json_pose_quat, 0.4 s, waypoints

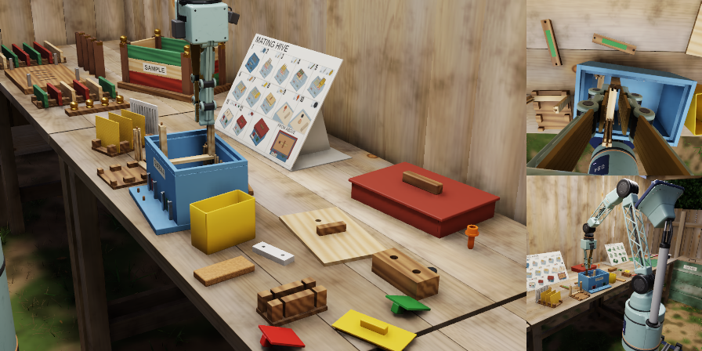R 497 -343 194, 0 0 -100, -67 -74 0, 17. Base. Camera -807 -1092 634, 84 39 -37, 42 -91 0
{"arm": {"position": [0.497, -0.343, 0.194], "rotation": [0.001, -0.934, 0.358, 0.000], "gripper": 0.017}, "base": [0.000, 0.000, 0.000]}

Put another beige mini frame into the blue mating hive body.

{"arm": {"position": [0.497, -0.343, 0.140], "gripper": 0.011}}
